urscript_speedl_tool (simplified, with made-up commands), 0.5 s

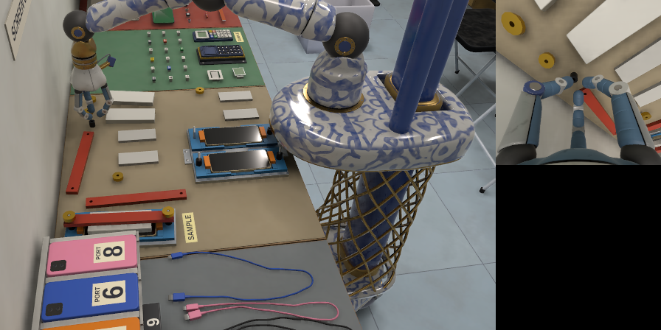R -362 843 1146, 1 100 0, 50 -1 -86, 17, tips 0 -18 145, 13 8 145, -14 8 145. Base. Camera 892, 4 66 75, 100 -7 0

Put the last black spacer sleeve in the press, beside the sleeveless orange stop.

speedl(in_tool([-0.012, -0.008, 0.014, 0.00, 0.00, 0.00]), a=5)
rq_move(212)
set_thumb([0.000, 0.000, 0.000])
set_index([0.000, 0.000, 0.000])
set_middle([0.000, 0.000, 0.000])
set_base([0.000, 0.000, 0.000])
